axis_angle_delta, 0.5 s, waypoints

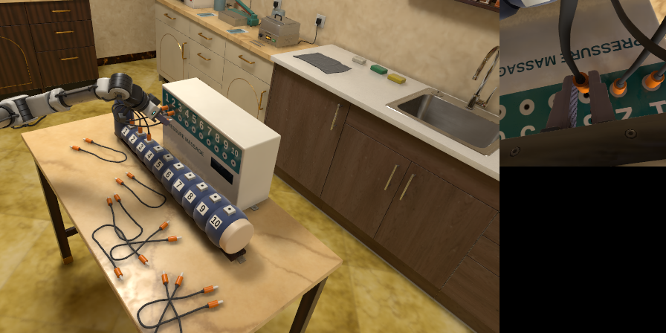R 851 53 1006, 67 2 -74, -2 100 1, 14. Base. Camera 281 -960 1687, 58 56 -59, 75 -64 13

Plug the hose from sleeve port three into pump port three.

position: 2.0 -0.1 0.0; rotation: -0.39 0.91 -0.17 0.9; gripper: 0.0
base: 0.0 0.0 0.0
